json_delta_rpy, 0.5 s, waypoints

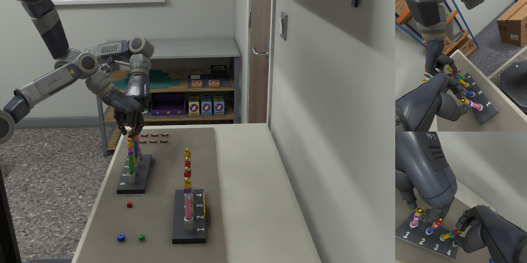R 411 -26 937, -1 0 -100, 100 -10 -1, 14, tips 14 31 124, 24 61 125, 6 61 125, -10 41 57, -22 41 51. L 412 85 939, 0 0 -100, 9 100 0, 18, tips 15 -31 125, 24 -62 125, 6 -64 126, -10 -40 58, -22 -40 53. Base. Camera 631 -1271 1462, -1 92 -39, 100 0 -3

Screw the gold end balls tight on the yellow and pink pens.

{"right": {"position": {"x": 1.6, "y": -0.7, "z": 1.1}, "rotation": {"roll": 0.1, "pitch": -0.7, "yaw": 49.9}, "grip": 0.18, "thumb": {"thumb_x": 0.1, "thumb_y": -0.1, "thumb_z": 0.0}, "index": {"index_x": 0.0, "index_y": 2.5, "index_z": 0.0}, "middle": {"middle_x": 0.0, "middle_y": 1.3, "middle_z": 0.0}, "ring": {"ring_x": 0.0, "ring_y": -1.0, "ring_z": 6.5}, "little": {"little_x": 0.7, "little_y": -1.5, "little_z": 8.3}}, "left": {"position": {"x": 0.3, "y": -0.9, "z": 0.4}, "rotation": {"roll": 0.2, "pitch": -0.2, "yaw": 50.0}, "grip": 0.19, "thumb": {"thumb_x": 0.1, "thumb_y": 0.8, "thumb_z": 0.1}, "index": {"index_x": 0.0, "index_y": -0.7, "index_z": 0.1}, "middle": {"middle_x": 0.0, "middle_y": -0.6, "middle_z": 0.1}, "ring": {"ring_x": 0.0, "ring_y": 0.0, "ring_z": 5.6}, "little": {"little_x": 1.0, "little_y": 0.8, "little_z": 5.0}}, "base": {"forward": -0.3, "left": 0.1, "turn_left": 0.0}}
